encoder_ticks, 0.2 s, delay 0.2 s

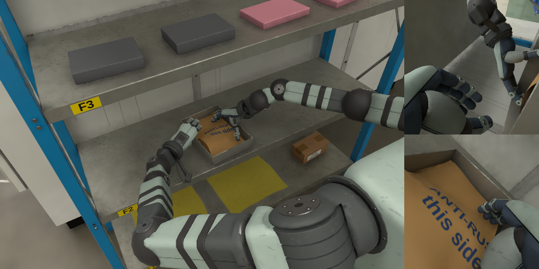R joints 63 6 117 47 39 28 -89, 653 20 557, -2 26 -97, 98 20 3, 81, tips 12 -24 95, 18 102 96, 3 103 97, -10 104 93. L joints 51 45 107 71 -5 -35 -138, 626 148 635, 64 -53 -56, -9 67 -73, 19, tips 12 -23 104, 18 -55 105, 4 -55 105, -11 -56 102. Torso joints 478. Camera -69 429 1336, 66 -29 -69, -46 -89 -6
2765,2117,3380,2585,2490,2369,1031,81,12,-24,95,18,102,96,3,103,97,-10,104,93,2627,2563,3266,2854,1991,1650,473,19,12,-23,104,18,-55,105,4,-55,105,-11,-56,102,478

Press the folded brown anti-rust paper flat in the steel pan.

2762,2107,3372,2558,2481,2355,1021,81,13,-24,96,18,102,96,3,103,97,-10,104,94,2627,2563,3266,2849,1992,1644,476,19,12,-23,104,18,-55,106,4,-55,105,-10,-55,102,478
